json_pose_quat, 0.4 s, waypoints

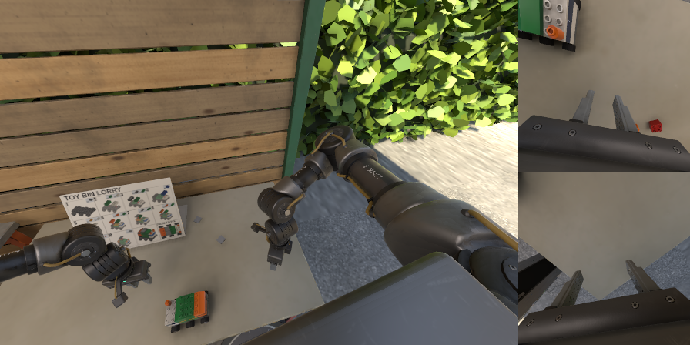R 339 -168 151, 0 0 -100, 82 -58 0, 78. L 425 308 107, 0 0 -100, 9 100 0, 35. Base. Camera 128 -26 815, 68 -24 -70, -33 -94 0
{"right": {"position": [0.339, -0.168, 0.151], "rotation": [0.001, 0.888, 0.460, 0.001], "gripper": 0.078}, "left": {"position": [0.425, 0.308, 0.107], "rotation": [0.002, -0.045, -0.999, 0.002], "gripper": 0.035}, "base": [0.000, 0.000, 0.000]}

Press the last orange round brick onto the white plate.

{"right": {"position": [0.339, -0.169, 0.151]}, "left": {"position": [0.518, 0.391, 0.079], "rotation": [0.000, -0.037, -0.999, -0.002]}}
